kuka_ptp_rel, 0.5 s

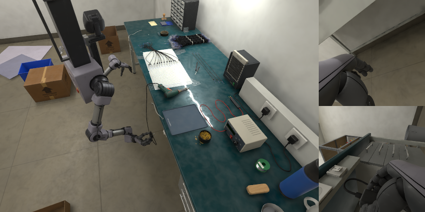R joints -35 6 95 60 81 60, 211 -449 469, 80 -29 53, -34 -94 0, 30, tips 15 24 124, 22 69 125, 5 69 125, -12 43 56, -28 41 51. L joints -1 13 129 11 -91 8, 439 310 514, 0 0 -100, -100 0 0, 96, tips 15 12 123, 26 -105 124, 5 -106 125, -16 -106 122, -40 -102 103. Torso joints 52. Base. Camera -172 -1086 1603, 41 55 -73, 80 -60 0

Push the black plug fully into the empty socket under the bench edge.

R: PTP_REL {A1 -0.04, A2 0.05, A3 0.11, A4 0.06, A5 -0.02, A6 -0.06}
R: GRIP(14.9)
L: PTP_REL {A1 0.08, A2 -0.11, A3 -0.05, A4 -0.07, A5 -0.05, A6 -0.08}
SET_torso({t1 44.2})
